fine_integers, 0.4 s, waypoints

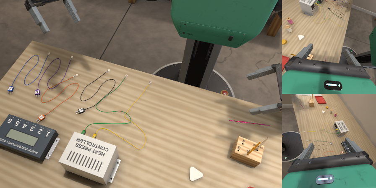R 383 -446 284, 48 62 -62, 87 -32 37, 110. L 409 142 190, 9 -74 -67, -99 -13 1, 110. Base. Camera 882 -64 814, -52 -14 -84, -27 96 0
38285,-44566,28378,-20530,-17125,-12665,11000,40851,14177,19004,18453,-16177,8151,11000,0,0,0

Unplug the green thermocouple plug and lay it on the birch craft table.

38598,-44712,28194,-20521,-17108,-12643,11000,41146,14047,18901,18466,-16162,8087,11000,50,-28,0
